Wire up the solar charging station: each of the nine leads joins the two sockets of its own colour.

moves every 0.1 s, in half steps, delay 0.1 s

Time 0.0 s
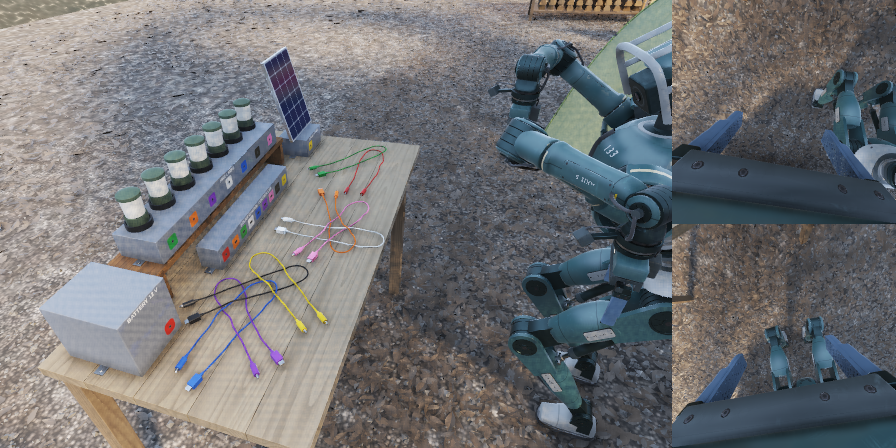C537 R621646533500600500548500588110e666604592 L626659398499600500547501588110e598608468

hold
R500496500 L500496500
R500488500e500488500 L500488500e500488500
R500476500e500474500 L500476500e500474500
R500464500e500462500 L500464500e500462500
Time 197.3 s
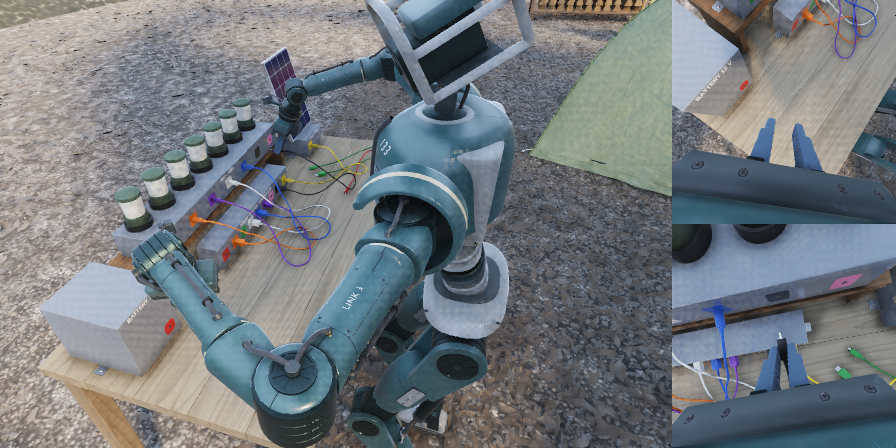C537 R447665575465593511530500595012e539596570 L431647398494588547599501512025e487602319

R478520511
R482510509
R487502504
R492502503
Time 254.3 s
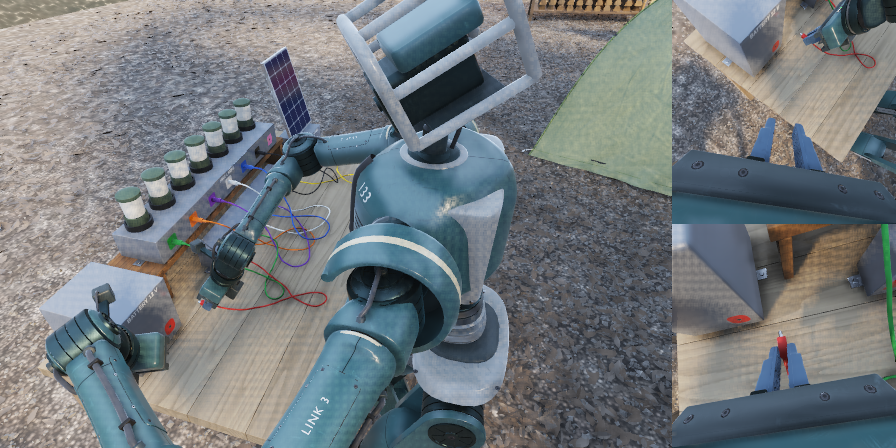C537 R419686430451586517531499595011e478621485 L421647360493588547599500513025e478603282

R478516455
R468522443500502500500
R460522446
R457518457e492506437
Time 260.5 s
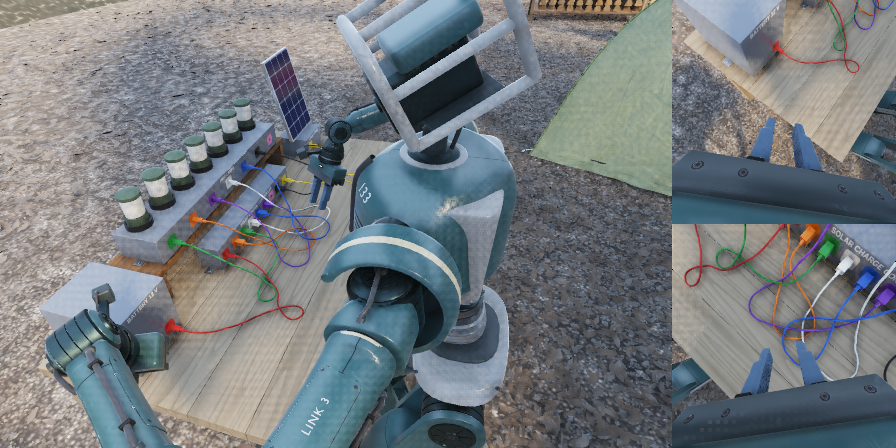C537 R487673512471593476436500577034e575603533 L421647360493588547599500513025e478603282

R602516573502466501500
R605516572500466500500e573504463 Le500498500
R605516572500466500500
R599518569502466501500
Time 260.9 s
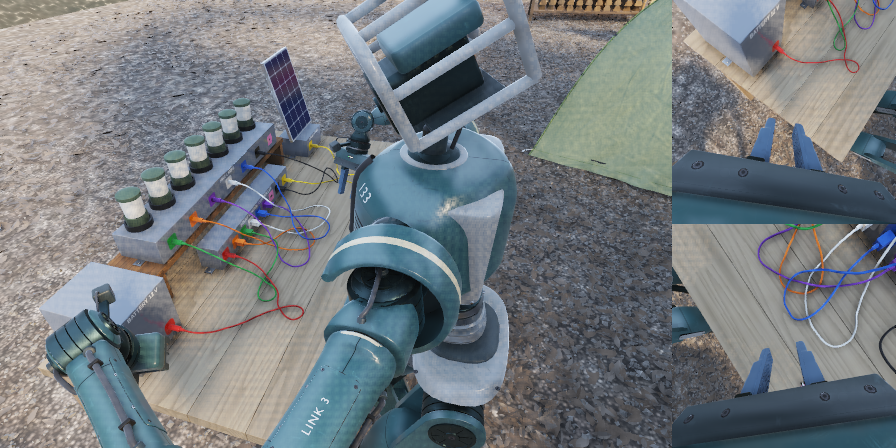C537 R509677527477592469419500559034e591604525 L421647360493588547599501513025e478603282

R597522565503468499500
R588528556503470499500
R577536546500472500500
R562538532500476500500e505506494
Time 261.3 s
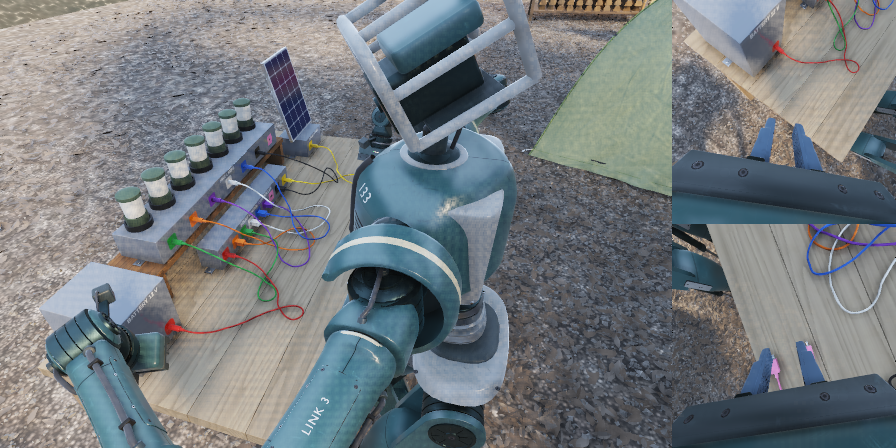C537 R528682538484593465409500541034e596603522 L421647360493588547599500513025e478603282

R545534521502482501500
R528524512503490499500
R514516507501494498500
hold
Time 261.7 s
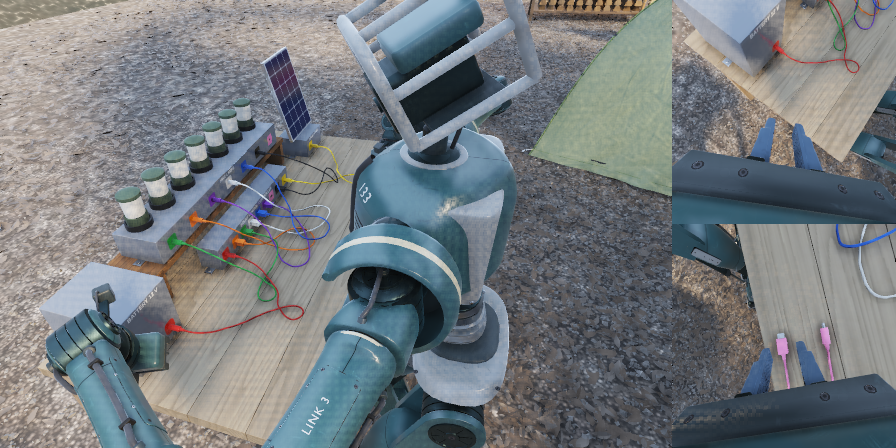C537 R535688541488593465405500532034e596604522 L421647360493588547599500514025e478603282

hold
R500500500
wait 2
R501508498500504500500
R502518496500508500500
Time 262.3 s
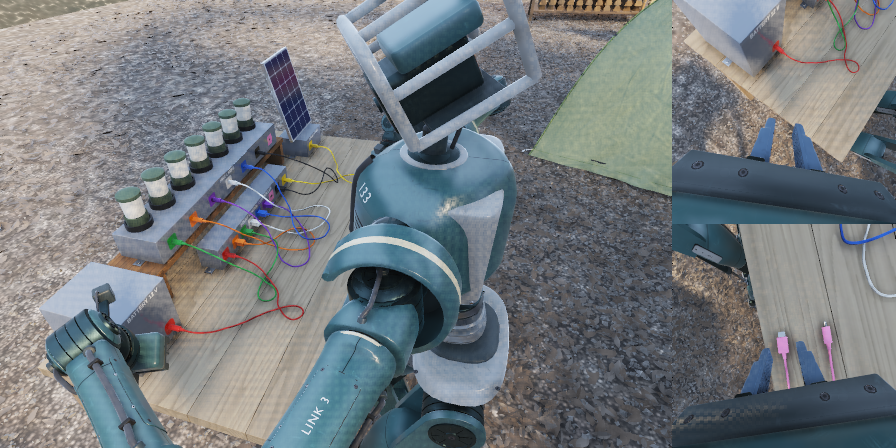C537 R535688541488593465405500533034e596604522 L421647360493588547599500514025e478603282

R505534496501512498500
R505546496501514498500
R501548498501510498500
R500542500
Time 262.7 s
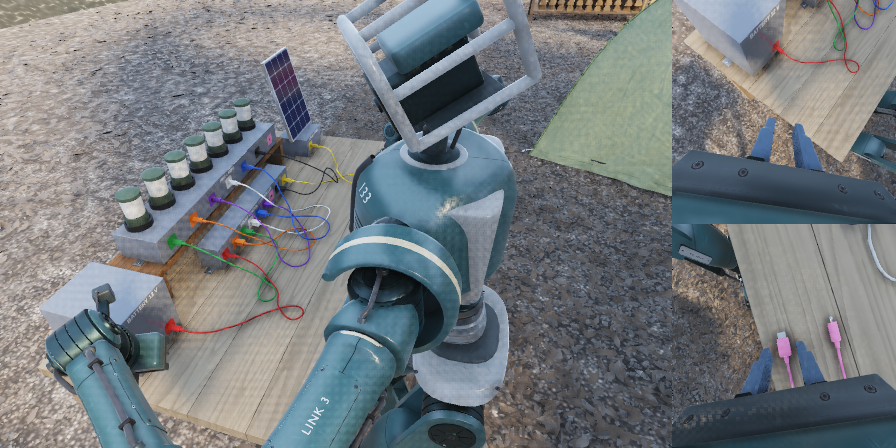C537 R536697541486593466408501540034e594604523 L421647360493588547599500513025e478603282

R500528500
R500514500
R500508500500500500466
hold
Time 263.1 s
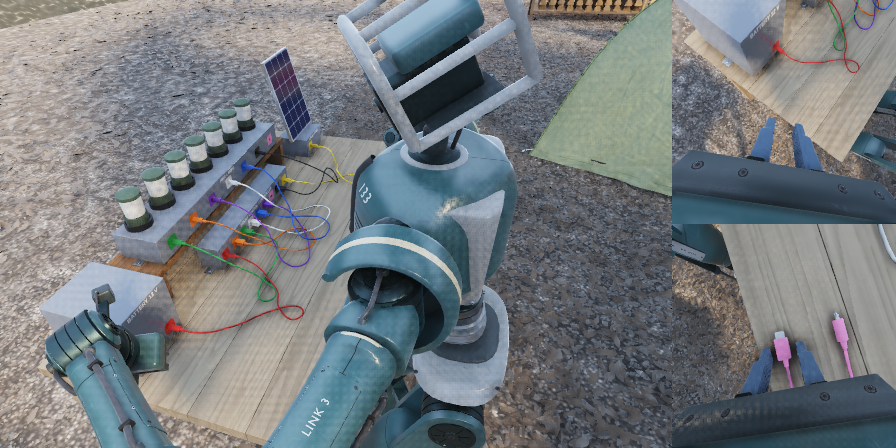C537 R536700541486593466408501540034e592604524 L421647360493588547599501513025e478603282

hold
hold
hold
R501508498500500500500
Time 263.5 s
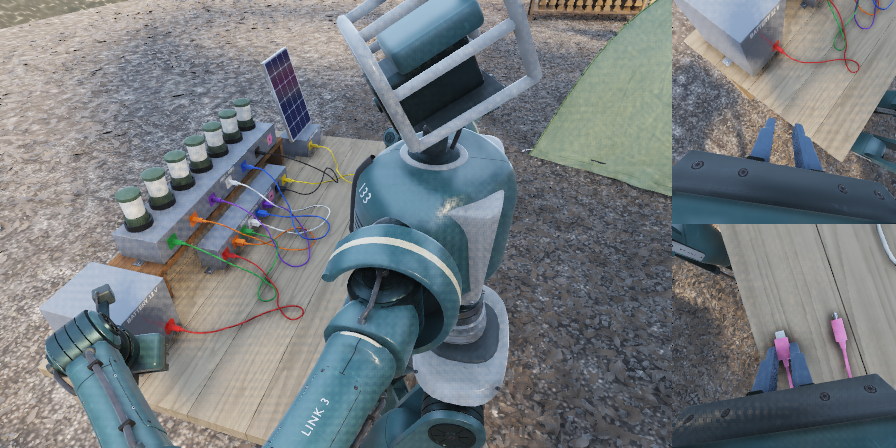C537 R535700541486593466409501540017e592604524 L421647360493588547599500513025e478603282

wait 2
R501502498
R501494498
R496472498500502500500
R487446498e522500484
R475428496499508502500
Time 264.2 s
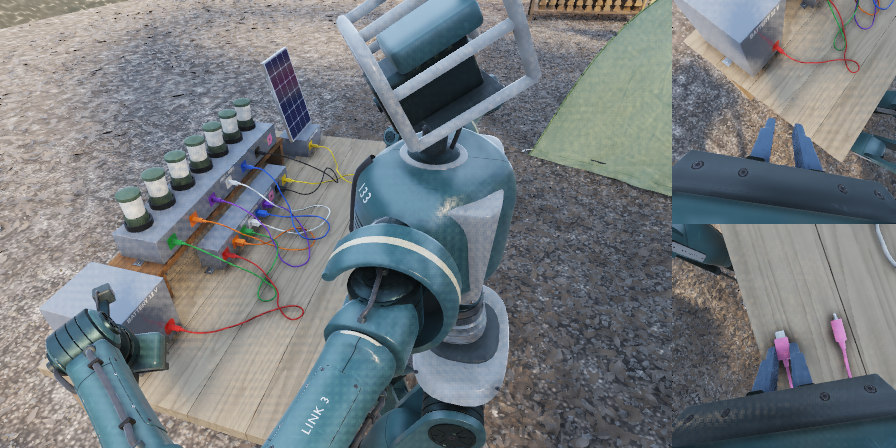C537 R535696541485593466409501541017e595604522 L421647360493588547599500513025e478603282

R459424497499518502500
R437434497497536501500
R412448500497550501500
R394462502498562499500
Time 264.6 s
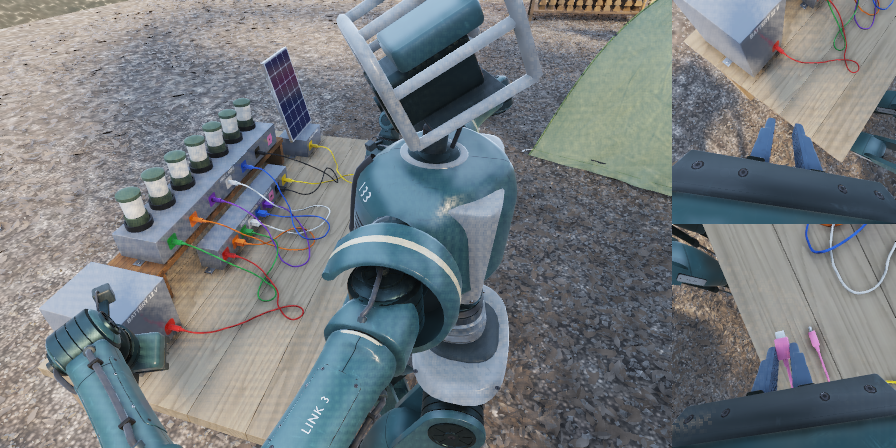C537 R525682540479593469418500557017e595603522 L421647360493588547599501513025e478603282

R384470503500570500500
R379476503500576500500e449504530
R382480507500576500500
R384488510500574500500
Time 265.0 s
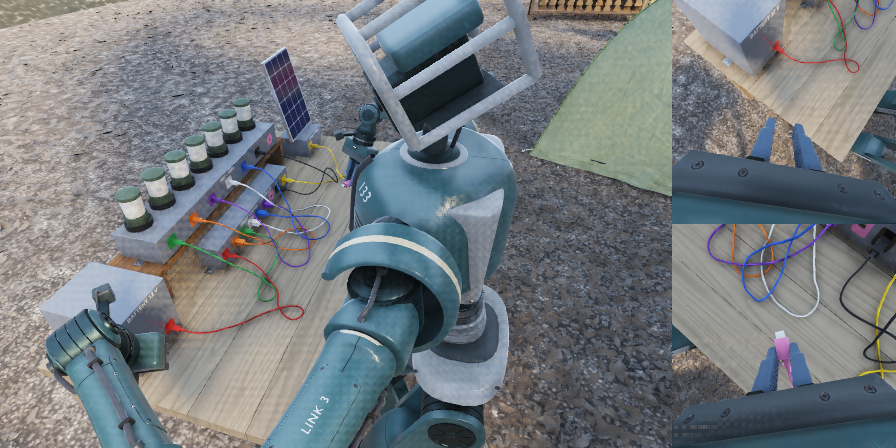C537 R500676541467593484456500590017e585603529 L421647360493588547599500513025e478603282

R390502513500572500500
R397516517500570500500
R402526520500566500500
R412534518500556500500
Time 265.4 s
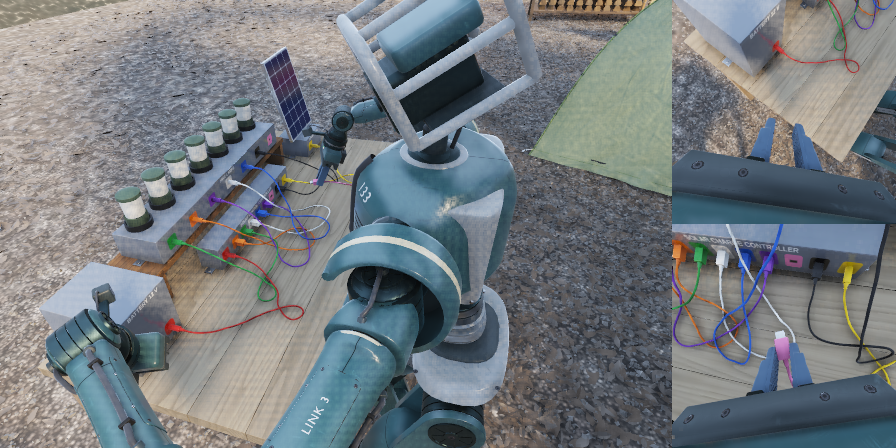C537 R478677544463593502504499600017e566604535 L421647360493588547599501514025e478603282

R423542514500544500500
R438550511500528500500
R449552507500514500500e431510503
R459546506e442508499
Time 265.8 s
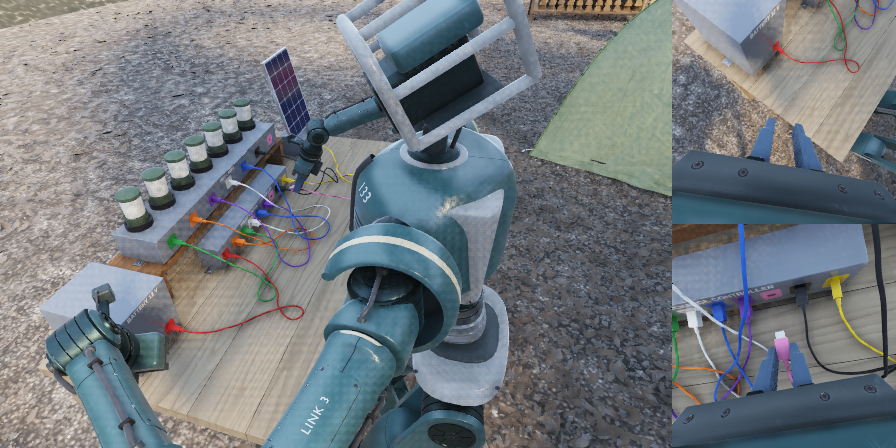C537 R462686547465593512530499595017e549606537 L421647360493588547599501514025e478603282

R466532505
R476520503
R483510502
R485504503
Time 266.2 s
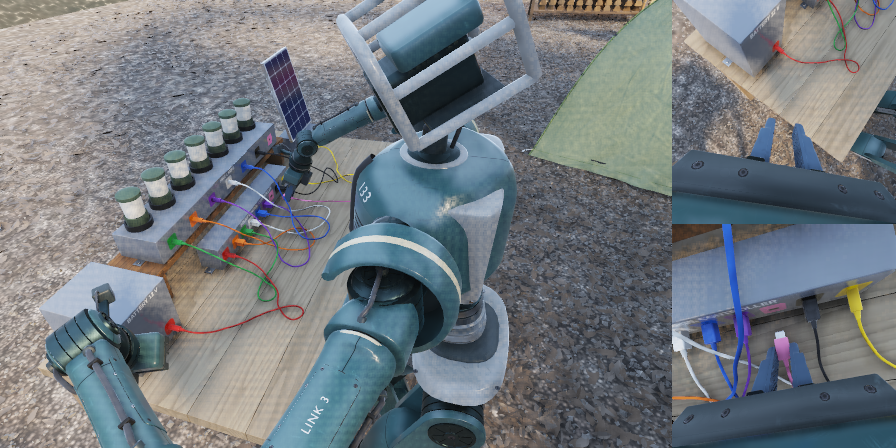C537 R456692548465593513531499595017e542608537 L421647360493588547599501514025e478603282

R490502502
R495500502
hold
hold
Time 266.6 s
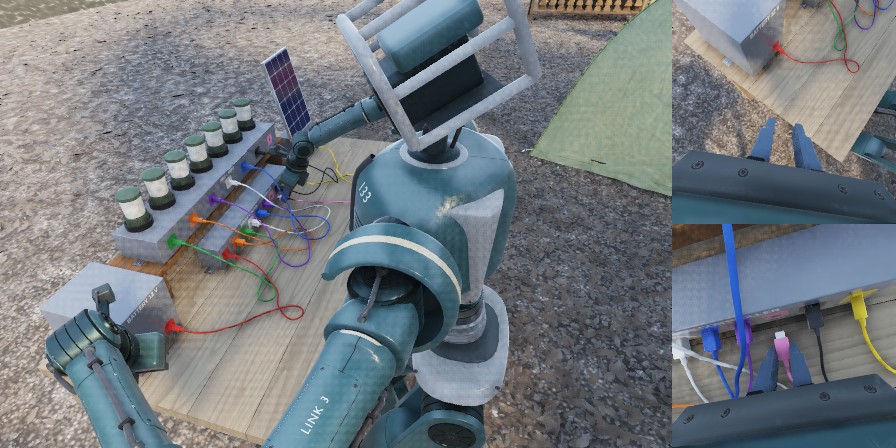C537 R454693548465593513531499595017e540608537 L421647360493588547599500513025e478603282

hold
R495500502500502500500
R487500504
R479500505
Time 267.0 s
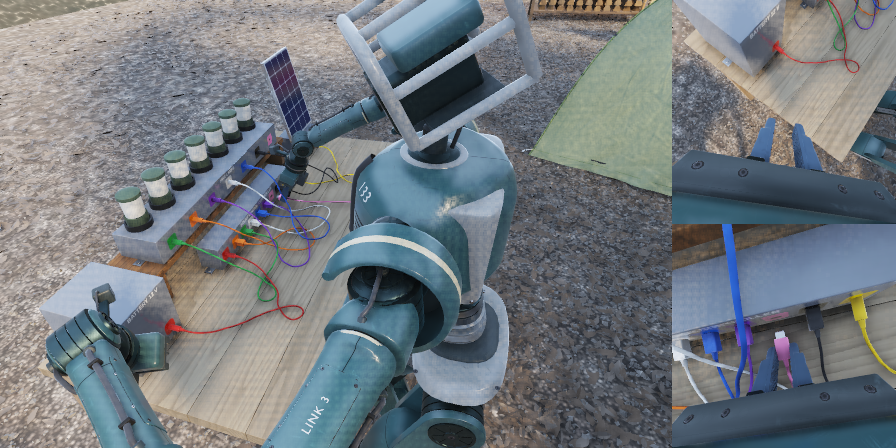C537 R453693548465593513532499595017e539608536 L421647360493588547599500514025e478603282

R476500508
R476500508
R476500508
R475500510502500501500
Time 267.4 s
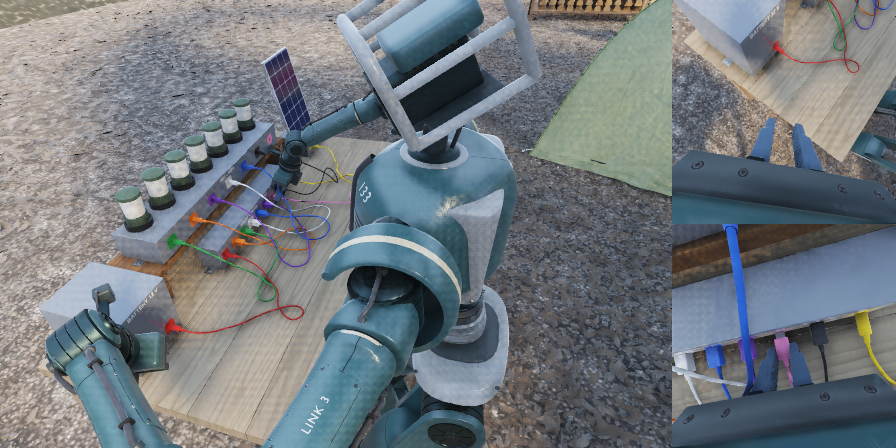C537 R448693550466593513532499595017e534609536 L421647360493588547599501513025e478603282

R470500510502500505500
R469502511
R472500510503500508500
hold
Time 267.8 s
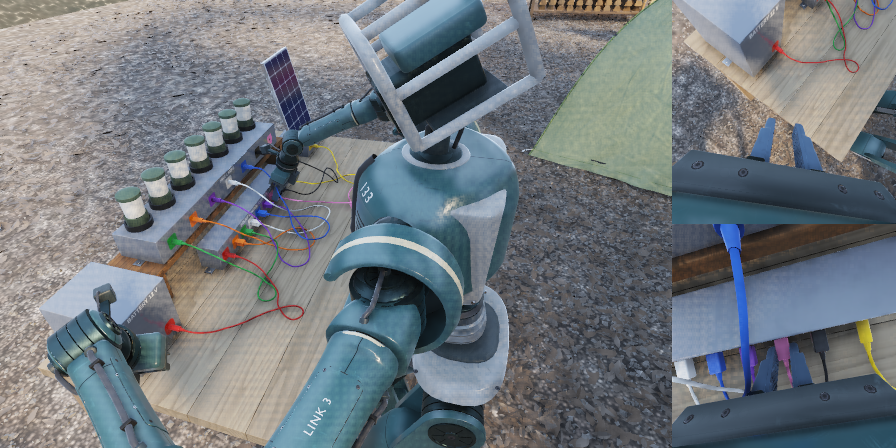C537 R447693550466593513532499595017e532610535 L421646360493588547599501513025e478603282

hold
R481500506502502505500
R489500503
R497500501501502503500
R504500497500502500500
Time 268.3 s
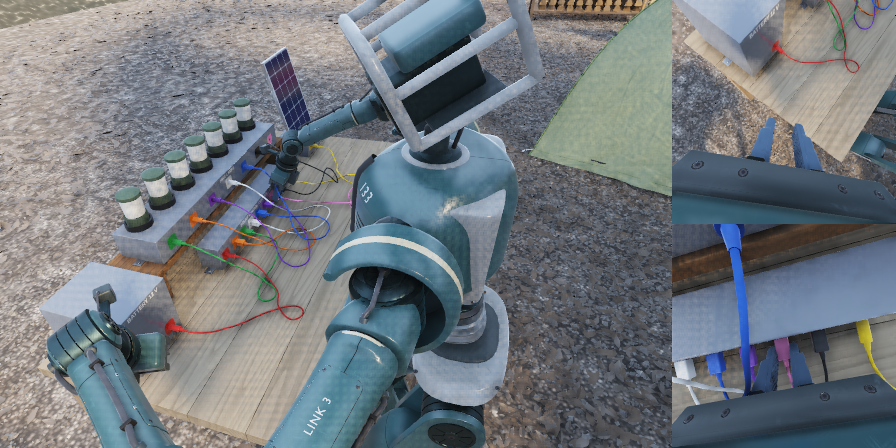C537 R447693550465593513532498595017e533610535 L421647360493588547599501514025e478603282

R504500497
hold
hold
R496500500
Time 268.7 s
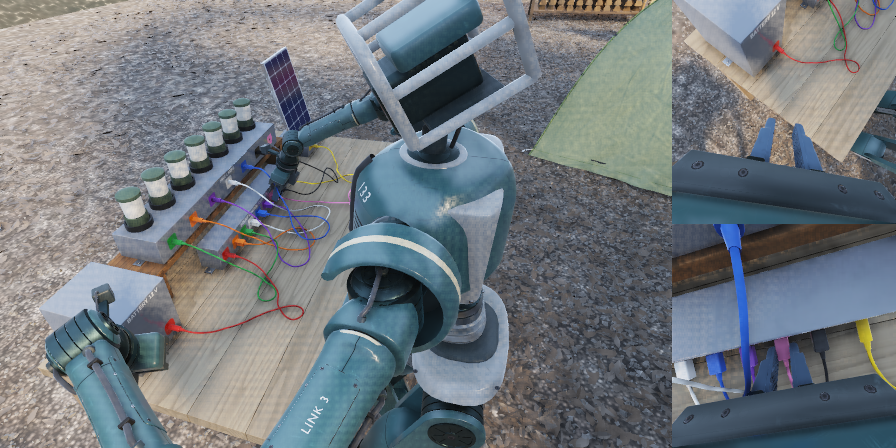C537 R447693550465593514532498595017e533610535 L421647360493588547599500514025e478603282

R491500500
R493500501
R498500499499498502513
hold
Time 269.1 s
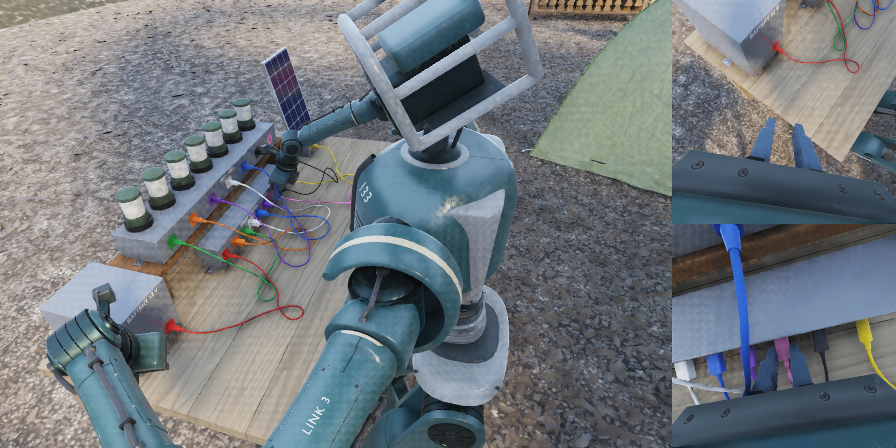C537 R447693550466593513532499595017e533610535 L421647360493588547599501513025e478603282

R498500499500500500500
hold
hold
hold
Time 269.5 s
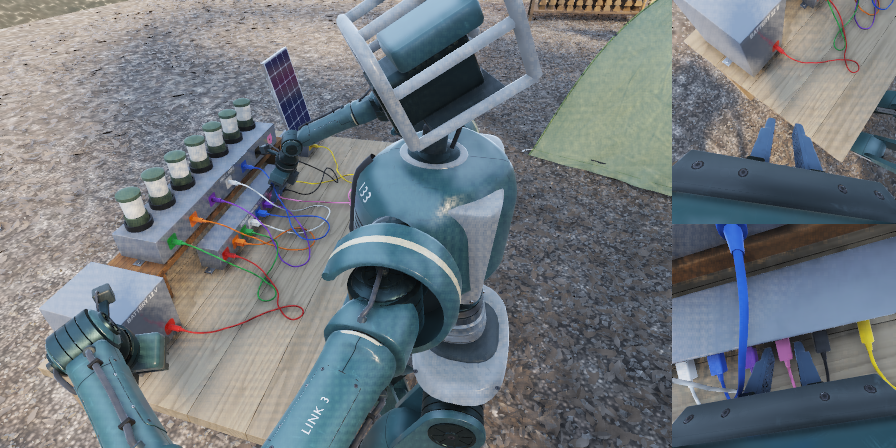C537 R447693550466593513532499595030e533610535 L421647360493588547599500514025e478603282

R502500501
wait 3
R501492498
R503482499
R507460499e518478505
